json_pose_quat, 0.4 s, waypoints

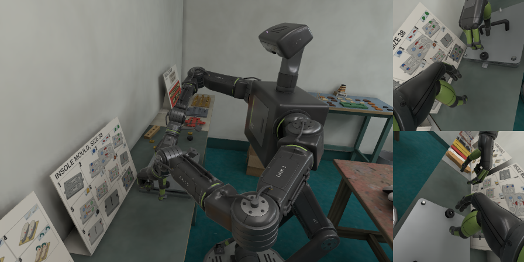R 427 -57 108, 6 4 -100, 38 92 6, 49, tips 15 15 125, 23 78 125, 6 78 125, -10 41 62, -22 40 55. L 470 120 132, 0 0 -100, -60 80 0, 48, tips 15 -15 125, 23 -78 126, 6 -78 125, -10 -40 66, -21 -39 60. Base. Camera 417 799 699, -10 -89 -44, -99 9 5
{"right": {"position": [0.427, -0.057, 0.108], "rotation": [0.025, 0.196, 0.980, 0.026], "gripper": 0.049, "thumb": [0.015, 0.015, 0.125], "index": [0.023, 0.078, 0.125], "middle": [0.006, 0.078, 0.125], "ring": [-0.010, 0.041, 0.062], "little": [-0.022, 0.040, 0.055]}, "left": {"position": [0.470, 0.120, 0.132], "rotation": [0.001, 0.316, -0.949, 0.000], "gripper": 0.048, "thumb": [0.015, -0.015, 0.125], "index": [0.023, -0.078, 0.126], "middle": [0.006, -0.078, 0.125], "ring": [-0.010, -0.040, 0.066], "little": [-0.021, -0.039, 0.060]}, "base": [0.000, 0.000, 0.000]}

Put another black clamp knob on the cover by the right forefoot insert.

{"right": {"position": [0.397, -0.162, 0.113], "rotation": [0.016, 0.091, 0.996, 0.020], "gripper": 0.048, "index": [0.023, 0.079, 0.125], "middle": [0.006, 0.079, 0.125], "ring": [-0.010, 0.041, 0.064], "little": [-0.021, 0.039, 0.060]}, "left": {"position": [0.462, 0.079, 0.129], "rotation": [0.002, 0.598, -0.801, 0.003], "gripper": 0.041, "thumb": [0.015, -0.020, 0.124], "index": [0.023, -0.075, 0.125], "middle": [0.006, -0.075, 0.125], "ring": [-0.010, -0.040, 0.067]}}
